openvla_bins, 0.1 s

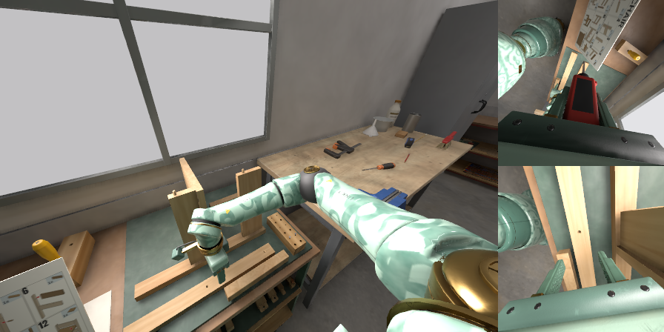R -102 321 519, 2 86 52, -56 -42 71, 62. L -442 53 157, 20 71 67, -68 -39 62, 42. Base. Head -31 32. Camera 655, 0 -85 -53

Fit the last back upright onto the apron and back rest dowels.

124 134 130 129 131 130 144 128 128 128 128 128 128 74 128 128 128 128 128
